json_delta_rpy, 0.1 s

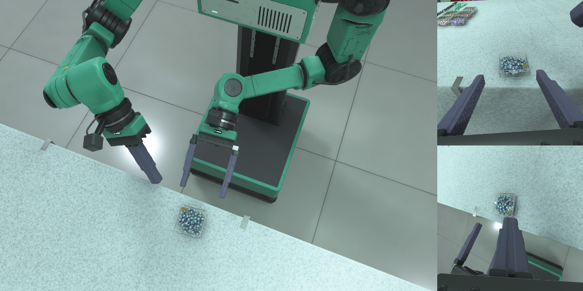R 494 -70 871, 34 53 -78, 17 -85 -50, 0. L 456 18 794, 92 8 -37, 10 -99 3, 80. Camera 671 155 1579, -37 -17 -91, -37 93 -2

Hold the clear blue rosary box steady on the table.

{"right": {"position": {"x": 0.1, "y": 8.6, "z": -6.7}, "rotation": {"roll": 0.0, "pitch": 2.3, "yaw": -0.1}}, "left": {"position": {"x": -0.3, "y": -3.3, "z": -1.7}, "rotation": {"roll": 0.6, "pitch": 0.6, "yaw": 0.3}}}
